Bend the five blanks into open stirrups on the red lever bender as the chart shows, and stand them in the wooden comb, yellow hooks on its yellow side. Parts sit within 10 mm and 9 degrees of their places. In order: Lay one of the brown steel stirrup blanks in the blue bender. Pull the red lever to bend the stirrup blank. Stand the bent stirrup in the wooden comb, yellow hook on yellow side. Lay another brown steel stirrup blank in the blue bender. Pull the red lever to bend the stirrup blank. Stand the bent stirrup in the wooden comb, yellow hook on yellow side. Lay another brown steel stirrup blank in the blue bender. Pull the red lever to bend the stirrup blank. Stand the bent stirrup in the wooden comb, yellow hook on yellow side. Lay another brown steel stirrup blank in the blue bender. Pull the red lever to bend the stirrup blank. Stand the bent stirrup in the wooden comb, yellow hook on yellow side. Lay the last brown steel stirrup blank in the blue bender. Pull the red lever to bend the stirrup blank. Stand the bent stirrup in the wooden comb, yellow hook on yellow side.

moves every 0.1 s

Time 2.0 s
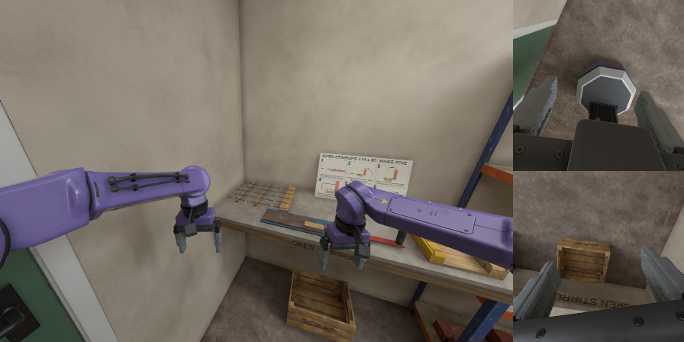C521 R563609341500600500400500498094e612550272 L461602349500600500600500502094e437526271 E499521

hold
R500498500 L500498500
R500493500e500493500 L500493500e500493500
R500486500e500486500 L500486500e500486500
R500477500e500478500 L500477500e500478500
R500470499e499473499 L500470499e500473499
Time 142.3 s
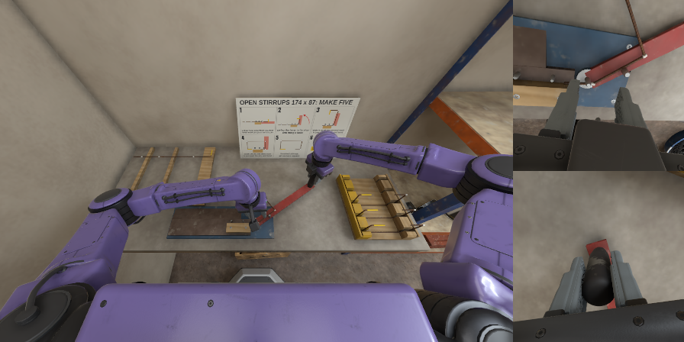C555 R562654348510599505549499413029e613569289 L503654308517599500598483498044e410607296 E500555

R439500565504477496500
R433500561504477496500e434510540
R428499555504477496500e432514535
R425499549504477496500e431514527 L498501502
R421499542505477497500e429514523 L498501502
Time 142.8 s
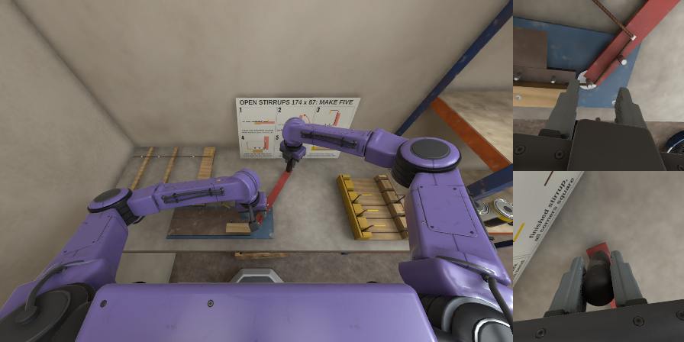C555 R543654367513598512572499431030e589572304 L503654307517599500599483498044e410606295 E500555

R417499535505477497500e428513517
R414499529505477497500e427515511
R411499521505477498500e428515506
R412499515505478498500e430515500
R424499508505482499500
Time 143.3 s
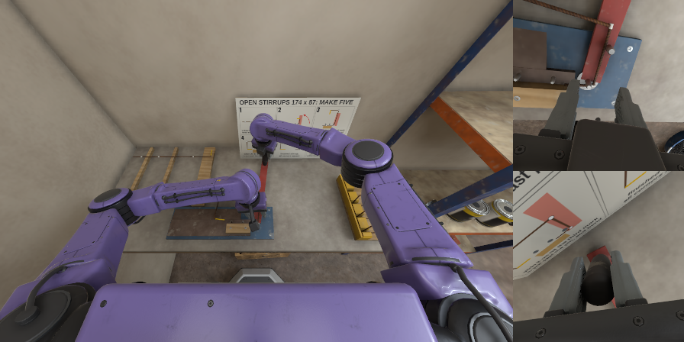C555 R512654379510597523591500459029e563578308 L503654307517599500599483498044e410606294 E500555

R440499503504487499500 L497500501
R459499500502492499500
R476500499501497500500
R500500498499503500500
R521500497498509501500
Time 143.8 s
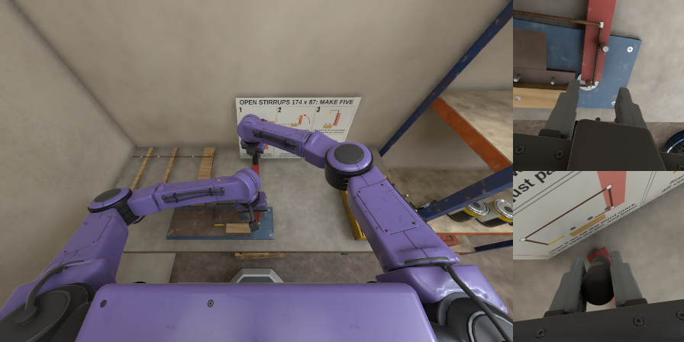C555 R504653379509596525594500465030e554579307 L503654307517599500599483498044e410606294 E500555

R543500494497515501500
R561500490496520502500e553490502
R573500484496522502500e562490498
R576500478496522503500e565489494 L504499498
R574500472496522503500e566487489
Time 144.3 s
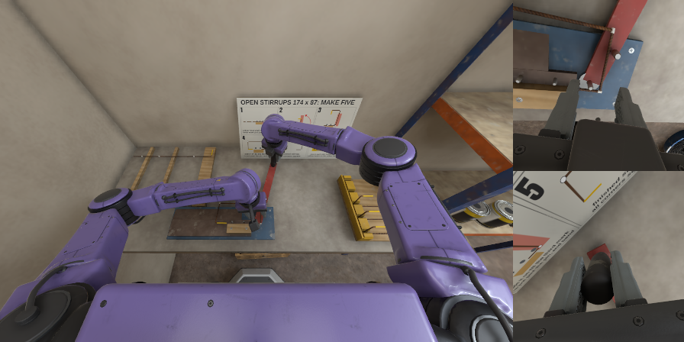C555 R528654374512598518581501442030e574575307 L504654307517599500598483498044e411606294 E500555

R570500467495522503500e565488484 L500500499
R566500462495522503500e563488478
R562500457495522503500e560488474
R559500452496522503500e558489470 L500500499
R555500448496522503500e557492465
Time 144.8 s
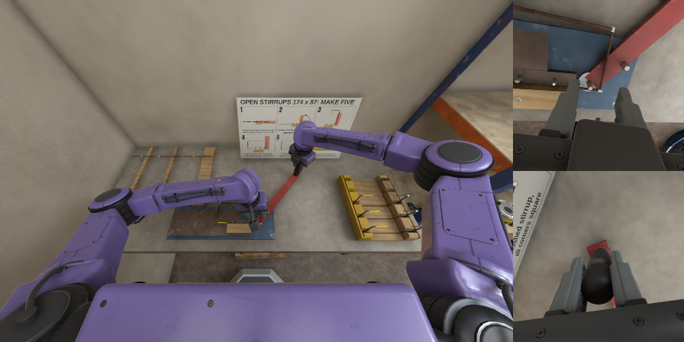C555 R551653360511599510563501422029e600570298 L504654307517598500598483498044e412606294 E500555

R551500444496522503500
R546500440496523504500
R541500436497523504500
R537500433497522504500e547499446
R531500431497522505500e542504444 L502502500500500503500
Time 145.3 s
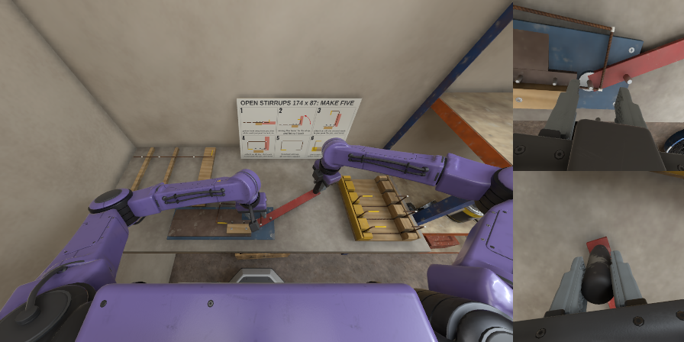C555 R570654334508600504533501405029e620568280 L504654307517598500598483498044e412606294 E500555

R525500429497522505500e540509438 L505505500500500506500
R519500427498522505500 L509509501500500510500
R514500427499521505500 L512512501500500512500
R508500436499518504500 L511511501501500512500
R503500449499514503500 L509509501501500510500
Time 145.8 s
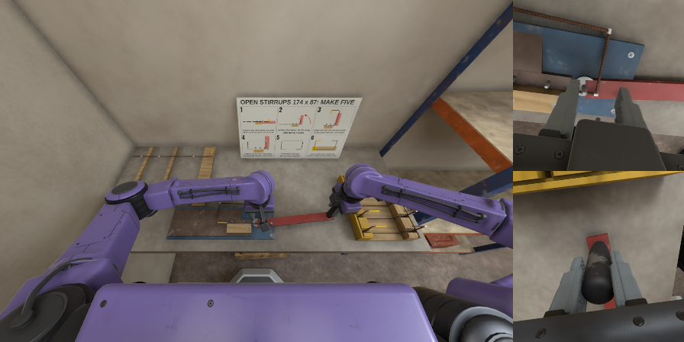C555 R576653308501600501504501400029e633572255 L507658307504600500600496498044e420605298 E500555

R501500468499509502500
R500500483 L503503501500500503500
hold
hold
hold
hold
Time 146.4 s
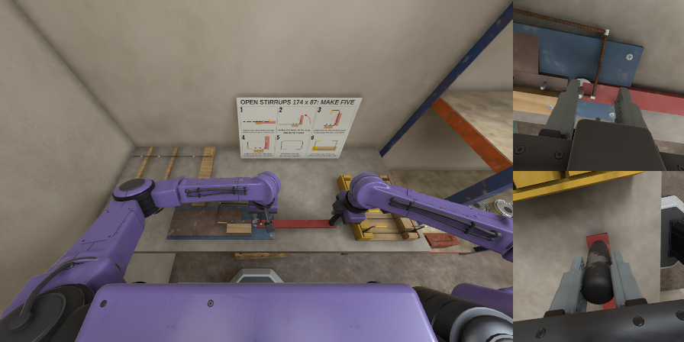C555 R576653302500600501498501400029e635574247 L508659307500600500600500498044e425604300 E500555

R500500499499499500512 L499504506500501500482
R498500499 L499508512500502500500e501506497
R488499500 L498515515e501510495
R476498500500500500500 L499519514500502500500e502511494
R466497500 L499521510e502511494
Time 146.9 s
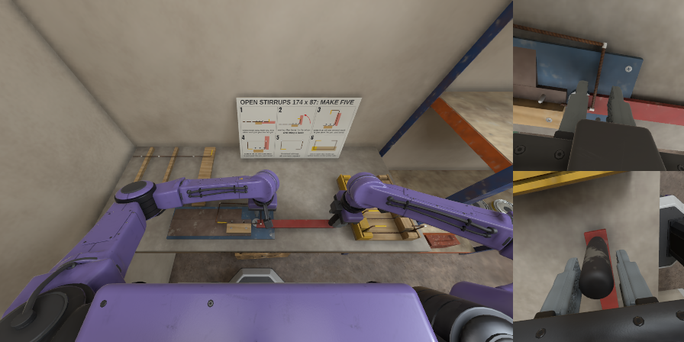C555 R573653302500600500498500400041e634573251 L508663311500600500600500497026e425606299 E500555

R464496500 L499519505e501510495
R473497500 L499513502
R484498499
hold
hold
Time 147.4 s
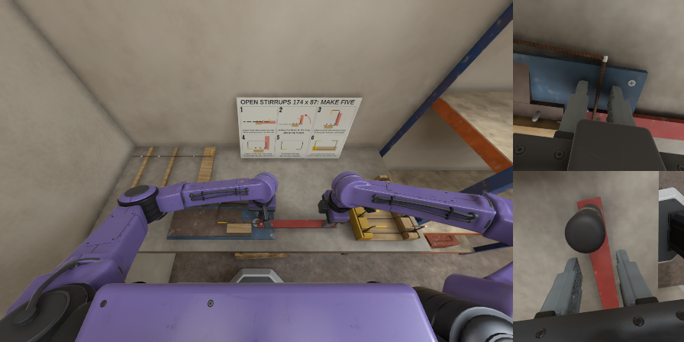C555 R564652302500600500498500400041e632570260 L508667313500600500600500496026e426609298 E500555

hold
hold
L500500500500500500474
hold
hold
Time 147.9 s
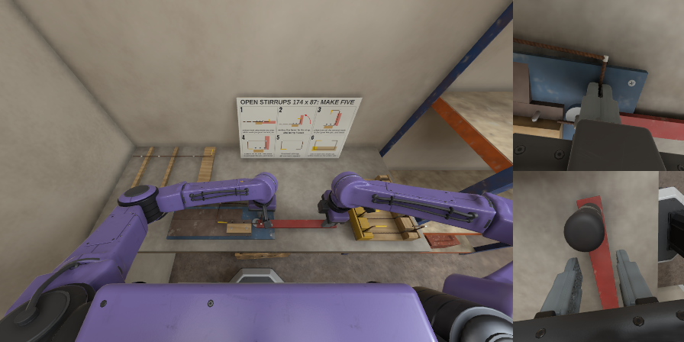C555 R564652302500600500498500400041e632570260 L508668313500600500600500496003e425609298 E500555

hold
R499500501
R493499507503500500500 L499498499497500500500
R486499515507500500500 L499495499492500500500
R475498525514500500500 L499491498486499500500
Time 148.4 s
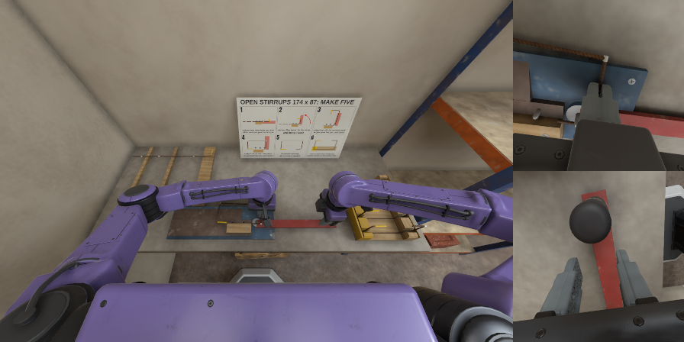C555 R561652304500600504498504400041e631570263 L508667313500600496600500496003e425608298 E500555

R465497532519500500500 L499488498481499501500e508493505
R458496533522500500500e477497540 L500485499478499501500e511492506
R454495531524500500500e473499542 L500484504476499501500e515491507
R453495527525500501500e469502543 L501483518475499501500e522487510
R452494524525500501500e465503543 L502482532475499500500e532484512
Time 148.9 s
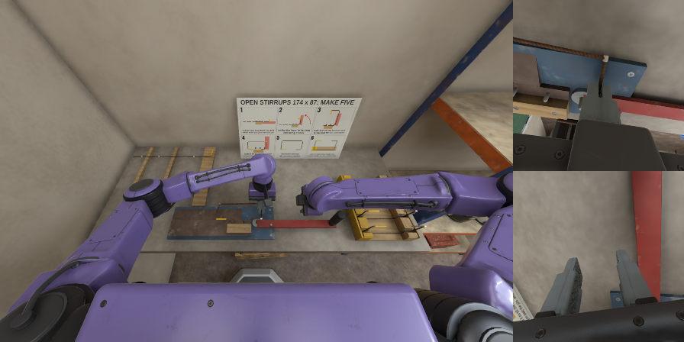C555 R546651317502594533498533406041e622569278 L508662315498594465600501497003e430605301 E500555

R452494521525499501500e461505542 L502482542476499500500e542481512
R452493519525499501500e456508541 L502483543478499500500e549480510
R452493517526499501500e453512540 L502486536483499500500
R451493515525500501500e449513538 L501490527488499500500
R453493512522500501500e448516532 L500494515
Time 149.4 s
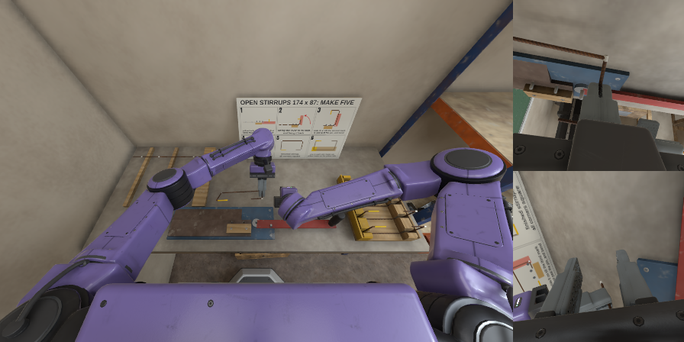C555 R527649324502578562499562422041e605572295 L509656329499582442600500498003e447598304 E500555

R454495508518500501500e450517527 L499497508497500500500
R454499505512500501500
R455502501
R461504500
R469504498
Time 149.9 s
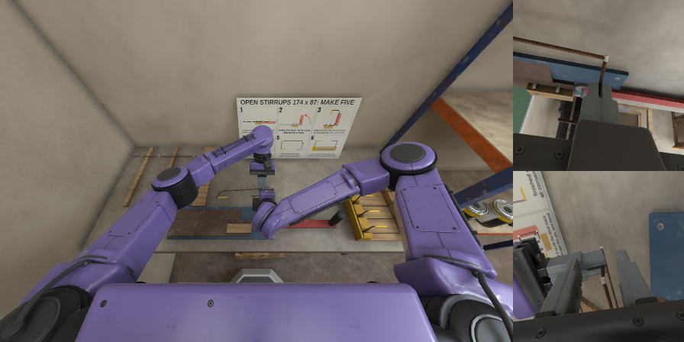C555 R510649326502570572498572430041e586577304 L509655330499581441600500498003e451597304 E500555

R480502499
R489501499500499500500
hold
hold
R500500499
hold
